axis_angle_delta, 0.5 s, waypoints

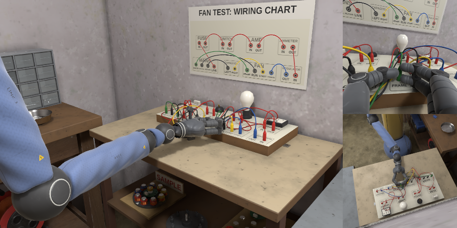R 931 -343 63, 96 -28 -8, -28 -96 4, 2, tips 0 -14 159, 15 10 160, -15 12 160. Base. Camera -93 -909 496, 75 58 -32, 60 -80 -4

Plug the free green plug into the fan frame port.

position: -0.1 0.0 -0.1; rotation: 0.98 -0.21 -0.01 0.5; gripper: 1.8; thumb: 0.0 -0.8 -0.1; index: 0.0 0.9 0.0; middle: 0.0 0.8 -0.1
base: 0.0 0.0 0.0
